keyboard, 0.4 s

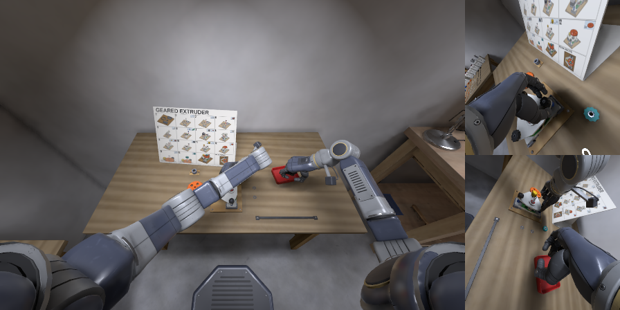R 250 607 369, 0 100 0, -94 0 34, 10, tips 17 29 107, 18 65 108, 6 43 74, -10 40 66, -21 39 60. L -5 664 414, 0 100 0, 95 0 -32, 31, tips 15 -24 125, 24 -70 126, 6 -70 126, -10 -40 66, -21 -39 59. Base. Head 0 50. Camera 733, 0 77 64, 100 0 0

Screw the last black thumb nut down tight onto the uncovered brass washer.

L> a1 s1 x8 thumb 0 -7 0 index 0 6 0 middle 0 6 0
